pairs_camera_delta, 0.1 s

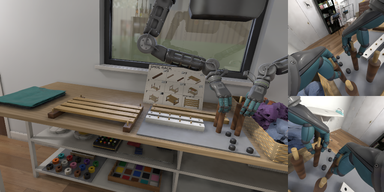R 397 64 830, 15 94 31, 8 30 -95, 19, tips 15 29 124, 21 63 126, 4 63 126, -12 57 122. L 484 75 814, -27 88 39, 50 -22 84, 19, tips 15 -29 124, 21 -63 126, 3 -63 125, -12 -57 122. Base. Camera 426, 8 -95 -31

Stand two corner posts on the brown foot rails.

R: position x=+2 y=-21 z=-7 rotation rx=+0.0 ry=+0.0 rz=+0.0 grip=-15 thumb thumb_x=+1 thumb_y=+11 thumb_z=-3 index index_x=-1 index_y=-6 index_z=-2 middle middle_x=+1 middle_y=-6 middle_z=-2 ring ring_x=+0 ring_y=+1 ring_z=+0 | L: position x=+2 y=-21 z=-7 grip=-15 thumb thumb_x=+1 thumb_y=-12 thumb_z=-3 index index_x=-1 index_y=+9 index_z=-3 middle middle_x=+0 middle_y=+4 middle_z=-2 ring ring_x=+0 ring_y=-1 ring_z=+0 | base forward=+0 left=+0 turn_left=+0.0
